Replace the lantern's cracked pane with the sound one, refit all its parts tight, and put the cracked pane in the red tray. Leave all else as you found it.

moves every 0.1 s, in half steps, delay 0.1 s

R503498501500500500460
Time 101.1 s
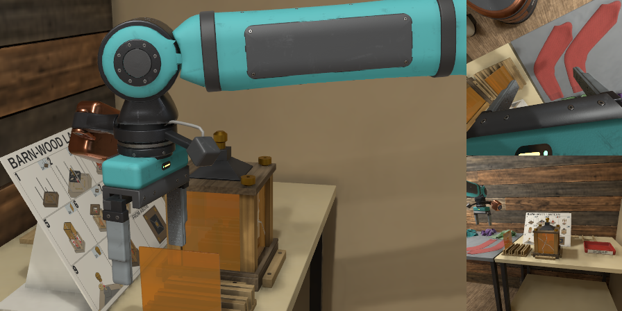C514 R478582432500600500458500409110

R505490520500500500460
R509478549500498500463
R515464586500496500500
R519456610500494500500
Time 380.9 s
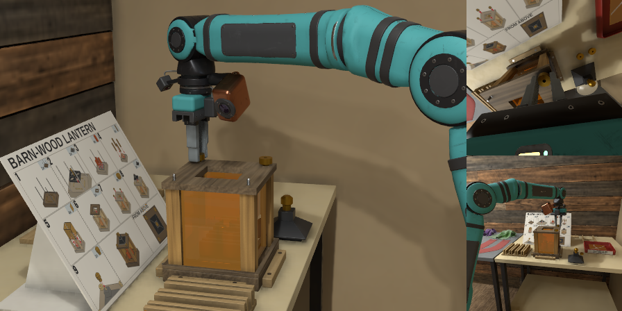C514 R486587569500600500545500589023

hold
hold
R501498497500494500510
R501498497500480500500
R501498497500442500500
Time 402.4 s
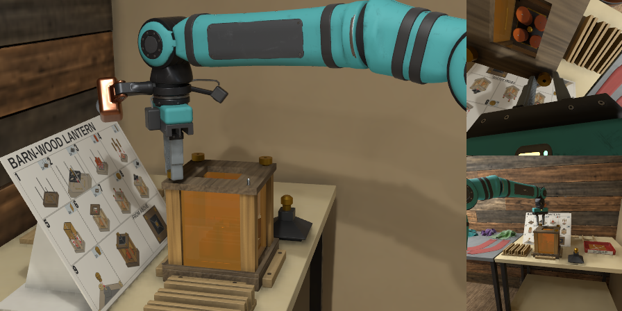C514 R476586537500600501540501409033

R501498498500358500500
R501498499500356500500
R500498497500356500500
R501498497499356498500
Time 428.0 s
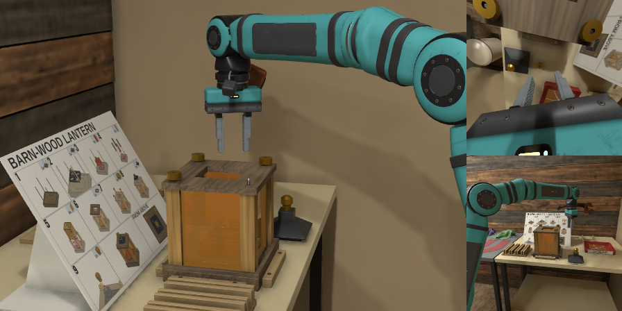C514 R505592591500600500403500475041

R524620544502428501500
R514626520502430501500
R507622508502438501500
R503600499502454501500
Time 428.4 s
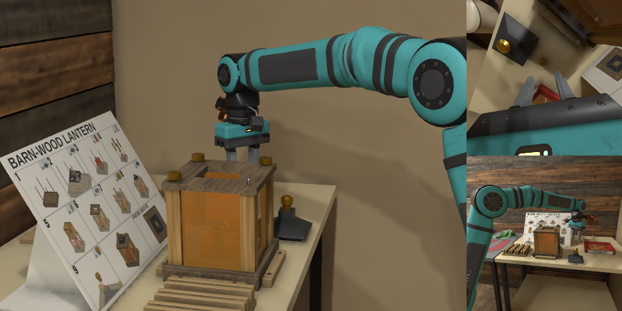C514 R508610597500600500418500442041

R501572498502472501500
R500538497500486500500
hold
hold
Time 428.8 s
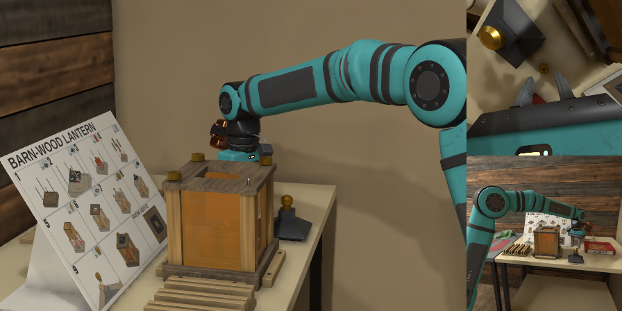C514 R508622597500600500430500429041

hold
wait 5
R503518497501500499497
R506540497
R506552497
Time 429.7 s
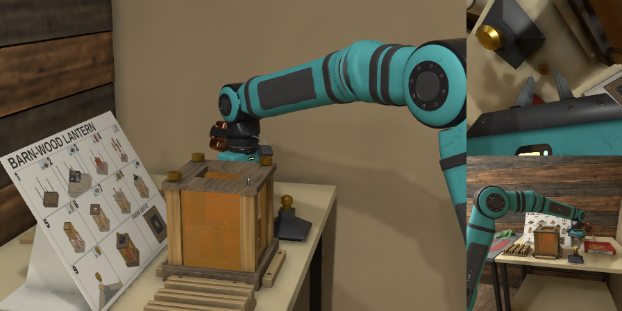C514 R508625597500600500430500429038

R503548497
R501538499
R500532497
hold
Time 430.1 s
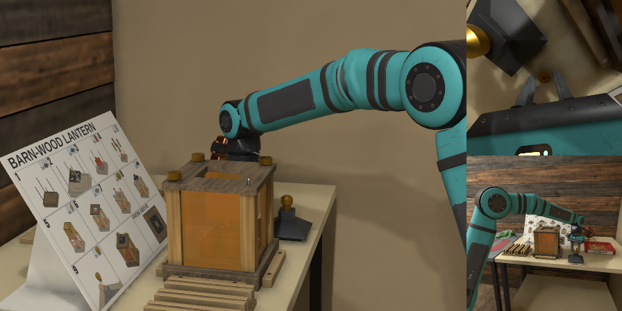C514 R509633597500600500430500429038

R501508499
hold
R503498497501500501475
hold
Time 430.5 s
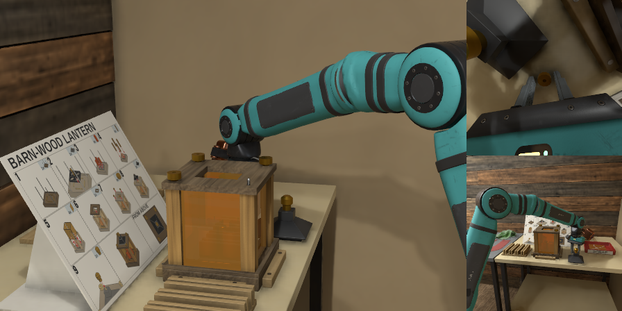C514 R509634597500600500430500429034

hold
R500496497500500500500
hold
hold
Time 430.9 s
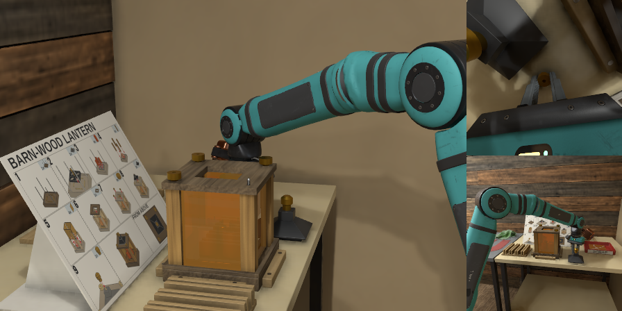C514 R509634597500600501430500429023

hold
R501470499500498500500
R500442497500490500500
R501406496500464500500
R500384492500434500500
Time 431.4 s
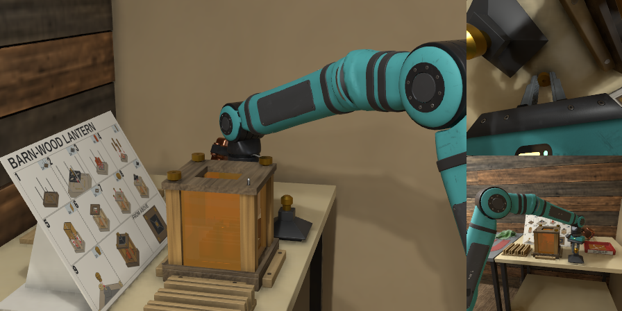C514 R509631597500600500431500428023

R501368486500412500500
R500362480500402500500
R502360470500400500500
R503364461500400500500
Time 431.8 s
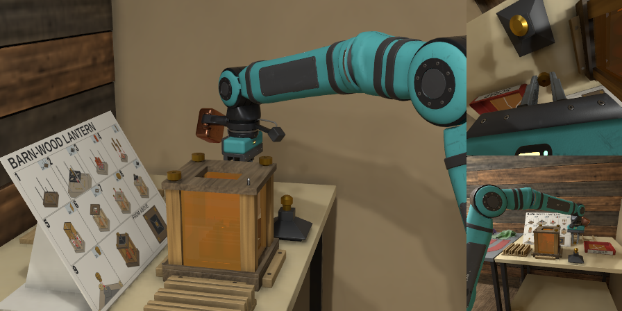C514 R509608595500600501474501403023

R502370447500400500500
R503376432500400500500
R502388416500398500500
R502398402498398500500
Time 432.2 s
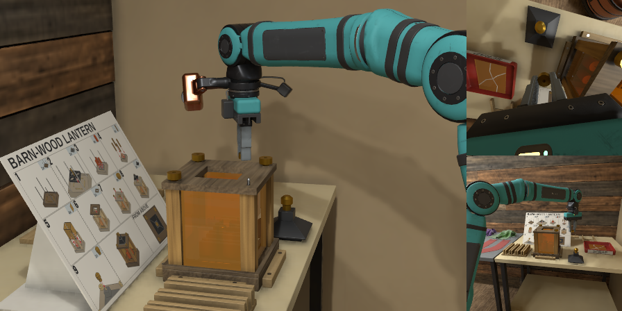C514 R509590588500600501524501403023

R501416388498398499500
R502432377498400499500
R502454369498400499500
R503470363500400500500
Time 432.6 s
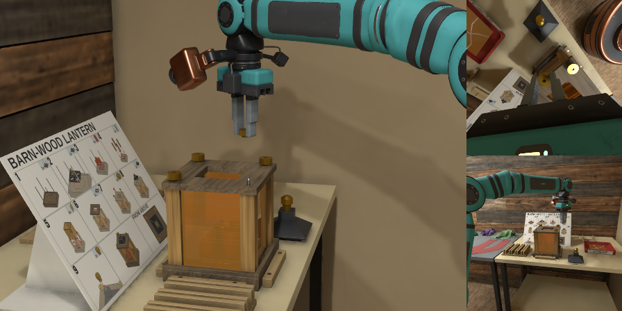C514 R509574568500600501579501438023

R502488362500398500500
R503502360500398500500
R502514364499402498500
R502522371498408498500
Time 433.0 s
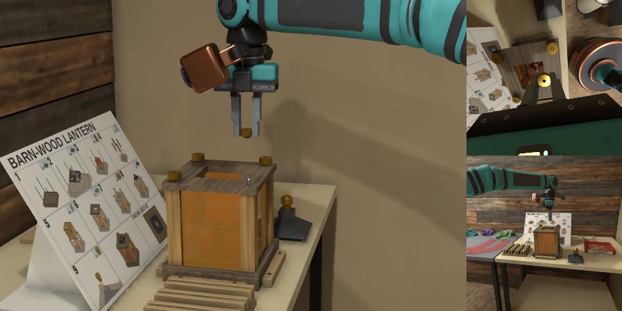C514 R509572546500600501600501493023

R502522394498422498500
R502520419498442500500
R502512453498466499500
hold
